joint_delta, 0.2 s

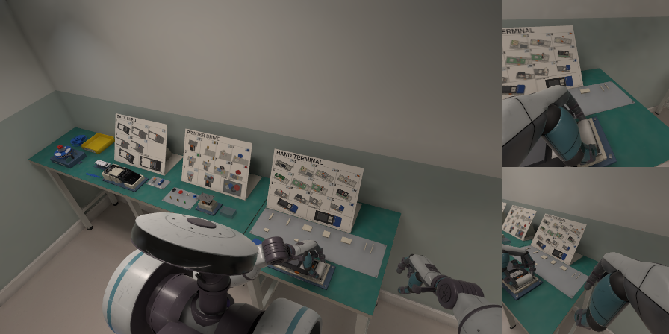R joints 40 98 -39 123 104 -19 5, 554 -377 175, 2 40 -92, 96 26 14, 29, tips 22 24 153, 22 92 155, 8 55 93. L joints 44 25 -47 125 15 -76 69, 565 -82 51, -1 -47 -88, -100 0 1, 33, tips 22 -21 153, 22 -93 155, 9 -56 78. Torso joints 475. Base. Camera -170 -356 1259, 63 44 -64, 47 -87 -13

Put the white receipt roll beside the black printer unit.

R500500500500500500500501t500500500i500500500m500500500 L496500499496497507499485t501492499i501509499m500500500 B500500500
